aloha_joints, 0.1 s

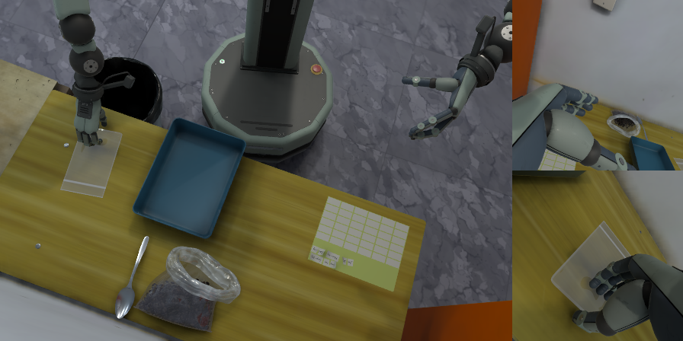R joints 142 63 -1 107 19 13 -51, 460 -441 713, -5 0 -100, 98 -17 -5, 33, tips 13 16 105, 17 61 104, 3 62 104, -10 63 102. L joints 143 79 52 116 23 -16 2, 503 204 1040, 9 -94 -32, -99 -12 8, 81, tips 13 10 103, 18 -89 104, 3 -89 105, -11 -90 102. Torso joints 587. Camera 890 -102 1715, -34 5 -94, -5 100 7
[2.490, 1.371, 0.899, 2.023, 0.401, -0.280, 0.034, 1.00, 0.013, 0.010, 0.103, 0.018, -0.089, 0.104, 0.003, -0.089, 0.105, -0.011, -0.090, 0.102, 2.479, 1.095, -0.009, 1.860, 0.330, 0.218, -0.889, 0.40, 0.013, 0.016, 0.105, 0.017, 0.061, 0.104, 0.003, 0.062, 0.104, -0.010, 0.063, 0.102, 0.587]

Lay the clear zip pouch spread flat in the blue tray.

[2.487, 1.364, 0.899, 2.019, 0.397, -0.280, 0.036, 1.00, 0.013, 0.010, 0.103, 0.018, -0.089, 0.104, 0.003, -0.089, 0.105, -0.011, -0.090, 0.102, 2.451, 1.093, 0.001, 1.852, 0.326, 0.213, -0.888, 0.43, 0.013, 0.016, 0.105, 0.017, 0.063, 0.106, 0.003, 0.063, 0.105, -0.010, 0.063, 0.102, 0.586]
